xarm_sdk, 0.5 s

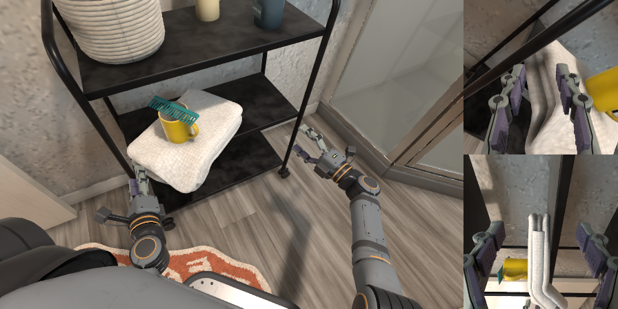R 640 -21 490, 55 84 0, 0 0 -100, 84. L 338 367 515, 72 67 -19, 52 -33 79, 37. Head 19 54. Camera 121 24 1060, 55 19 -81, 33 -95 0
right.set_servo_cartesian([639.6, -21.4, 489.7, -89.9, 0.2, -33.3])
right.set_gripper_position(673)
left.set_servo_cartesian([338.4, 367.0, 515.1, 103.8, -35.4, 124.7])
left.set_gripper_position(300)
head.move(19.1, 53.9)

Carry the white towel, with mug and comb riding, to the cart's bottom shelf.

right.set_servo_cartesian([639.5, -21.4, 489.6, -89.9, 0.2, -33.3])
left.set_servo_cartesian([342.0, 356.1, 497.4, 91.1, -5.4, 130.7])
left.set_gripper_position(786)
head.move(18.9, 54.1)
